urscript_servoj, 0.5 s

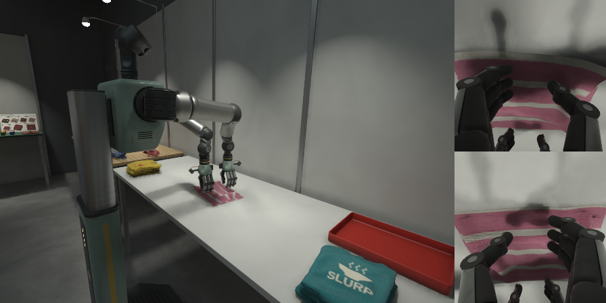R joints 86 2 -118 63 -63 9 -108, 580 -25 50, -2 0 -100, -14 -99 0, 53, tips 0 -36 145, 23 35 146, 0 34 147, -23 35 147. L joints 81 10 -109 97 -71 -11 76, 429 1 49, 0 0 -100, 17 98 0, 53, tips 0 36 145, 23 -34 147, 0 -35 147, -23 -34 147. Torso joints 807. Base. Camera -274 -970 533, 65 72 -22, 74 -67 1
servoj([1.5017, 0.0379, -2.0584, 1.1028, -1.1069, 0.1654, -1.8808]) # right
rq_move(148) # right
set_thumb([0.000, -0.036, 0.145]) # right
set_index([0.023, 0.035, 0.146]) # right
set_middle([0.000, 0.034, 0.147]) # right
set_ring([-0.023, 0.035, 0.147]) # right
servoj([1.4127, 0.1715, -1.8999, 1.6870, -1.2336, -0.1946, 1.3323]) # left
rq_move(148) # left
set_thumb([0.000, 0.036, 0.145]) # left
set_index([0.023, -0.034, 0.147]) # left
set_middle([0.000, -0.035, 0.147]) # left
set_ring([-0.023, -0.034, 0.147]) # left
set_torso([0.807])
set_base([0.000, 0.000, 0.0000])

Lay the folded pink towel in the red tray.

servoj([1.4924, 0.0347, -2.0595, 1.1014, -1.0996, 0.1500, -1.8698]) # right
rq_move(147) # right
set_thumb([0.000, -0.037, 0.145]) # right
set_index([0.023, 0.035, 0.147]) # right
set_middle([0.000, 0.035, 0.147]) # right
servoj([1.4010, 0.1669, -1.9005, 1.6727, -1.2300, -0.2008, 1.3458]) # left
rq_move(147) # left
set_index([0.023, -0.035, 0.147]) # left
set_middle([0.000, -0.034, 0.146]) # left
set_ring([-0.023, -0.035, 0.147]) # left
